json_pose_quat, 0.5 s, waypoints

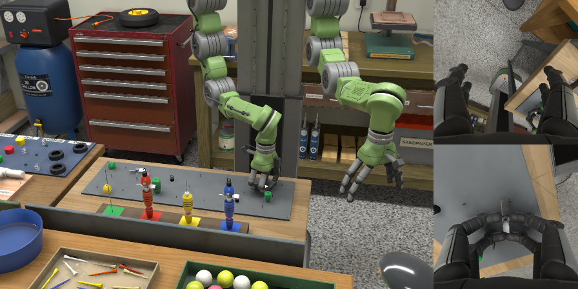R 373 60 0, 0 0 -100, -92 40 0, 8, tips 19 -12 131, 18 12 131, -18 6 131, -18 -7 131. L 538 366 162, 0 0 -100, 53 -85 -1, 126, tips 18 74 147, 18 -74 147, -18 -74 147, -18 74 147. Base. Camera 1589 222 871, -84 -22 -50, -24 97 -2
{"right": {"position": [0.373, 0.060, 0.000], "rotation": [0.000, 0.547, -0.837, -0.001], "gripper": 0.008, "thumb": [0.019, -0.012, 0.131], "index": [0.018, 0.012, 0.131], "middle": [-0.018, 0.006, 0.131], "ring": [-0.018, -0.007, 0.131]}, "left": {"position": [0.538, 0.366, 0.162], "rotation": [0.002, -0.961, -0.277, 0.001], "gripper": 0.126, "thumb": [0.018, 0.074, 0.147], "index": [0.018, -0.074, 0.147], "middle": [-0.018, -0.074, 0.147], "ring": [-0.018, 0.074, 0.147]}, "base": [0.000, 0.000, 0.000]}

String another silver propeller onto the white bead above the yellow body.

{"right": {"position": [0.419, 0.028, 0.076], "rotation": [0.000, 0.588, -0.809, -0.001], "gripper": 0.000, "thumb": [0.018, -0.006, 0.127], "index": [0.018, 0.004, 0.126], "middle": [-0.018, -0.002, 0.125], "ring": [-0.018, 0.002, 0.125]}}
